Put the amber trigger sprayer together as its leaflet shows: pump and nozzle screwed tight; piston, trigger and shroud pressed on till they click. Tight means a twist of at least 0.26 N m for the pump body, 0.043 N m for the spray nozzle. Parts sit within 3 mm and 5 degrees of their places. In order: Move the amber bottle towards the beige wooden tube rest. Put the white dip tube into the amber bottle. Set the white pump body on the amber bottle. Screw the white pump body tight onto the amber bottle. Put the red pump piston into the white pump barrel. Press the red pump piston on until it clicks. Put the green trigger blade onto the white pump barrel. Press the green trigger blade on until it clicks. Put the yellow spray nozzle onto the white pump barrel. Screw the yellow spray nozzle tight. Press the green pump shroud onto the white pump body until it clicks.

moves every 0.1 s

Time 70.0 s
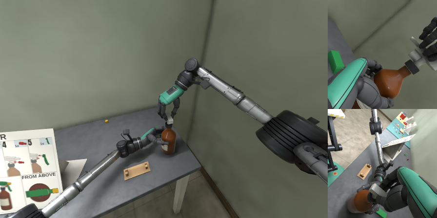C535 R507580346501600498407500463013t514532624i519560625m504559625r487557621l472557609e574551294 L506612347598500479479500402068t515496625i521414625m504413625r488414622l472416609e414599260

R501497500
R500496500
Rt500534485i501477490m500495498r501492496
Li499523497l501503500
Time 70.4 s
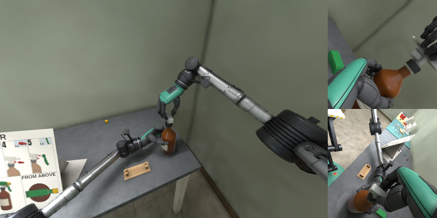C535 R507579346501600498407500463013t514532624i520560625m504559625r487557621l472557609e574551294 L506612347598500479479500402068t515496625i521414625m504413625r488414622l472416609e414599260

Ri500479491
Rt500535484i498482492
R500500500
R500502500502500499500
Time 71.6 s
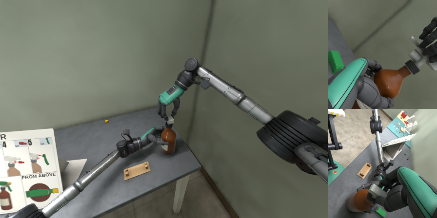C535 R507580346502600499407501463013t514531624i522559625m503559625r487558621l472557609e574551294 L506612347598500479479500402068t515496625i521414625m504413625r488414622l473417609e415599260

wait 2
R500500500
hold
R500501500
hold
R500502500
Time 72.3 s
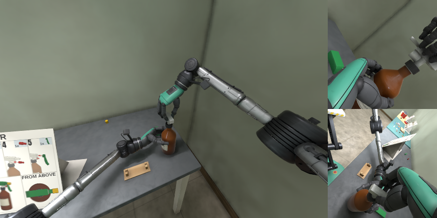C535 R507580346501600499407501463013t514531624i522559625m503559625r487558621l472557609e574551294 L506612347598500479479500402068t515496625i521414625m504413625r488414622l473417609e415599261

hold
Rt503535484r502490495
R501500500
R501500501
R500500501i498481492r500492495
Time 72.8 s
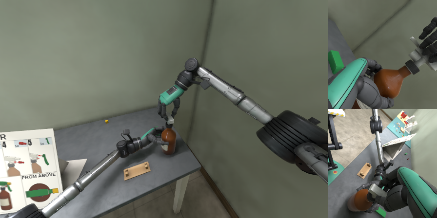C535 R507580346502600499407501463013t515531624i522559625m503559625r489557620l472557609e574551294 L506612347598500479479500402068t515496625i521414625m504413625r488414622l473417609e415599260

R500499499
Lt501459493l499504501
Rr501493496
R500501499
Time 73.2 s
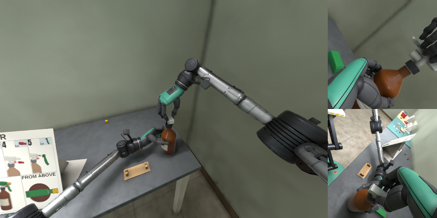C535 R507580346502600499407501463013t515531624i523559625m503559625r488558619l472557609e574551294 L506612347598500479479500402068t515496625i520414625m504413625r488414622l472417609e415599260

R500502499 Ll501502500
Rr500494497
R500503500
R500502501
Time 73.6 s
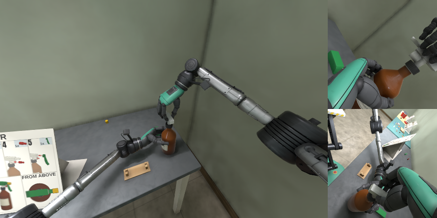C535 R507580346501600499407501463013t515532624i523559625m503560625r488559620l472557609e574552294 L506612347598500479479500402068t515496625i520414625m504413625r488414622l472417609e415599261

R499500500
hold
R500501500
R500502500
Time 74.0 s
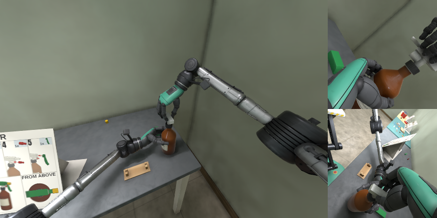C535 R507580346502600499407501463013t515532624i523559625m503560625r488559620l472557609e574552294 L506612347598500479479500402068t515496625i520414625m504413625r488414622l472417609e415599260

hold
R500503500
R500502501
R499501501 Ll499503501
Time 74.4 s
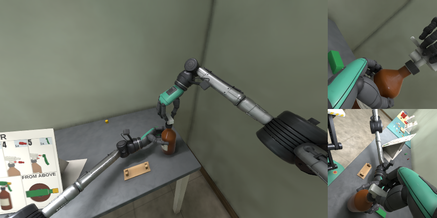C535 R506580346502600499407501463013t515532624i523559625m503560625r488559620l472557609e574552294 L506612347598500479479500402068t515496625i520414625m504413625r488414622l472417609e415599261

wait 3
R501502500t503534485m501494498 Ll501502500
R501503501
R501502502
R500501501
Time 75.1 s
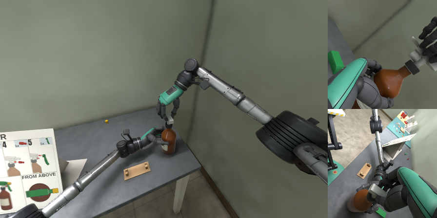C535 R506580346502600499407501463013t515532624i523559625m504560625r488559620l472557609e574552294 L506612347598500479479500402068t515496625i520414625m504413625r488414622l472416609e415599261

hold
hold
R501502500
hold
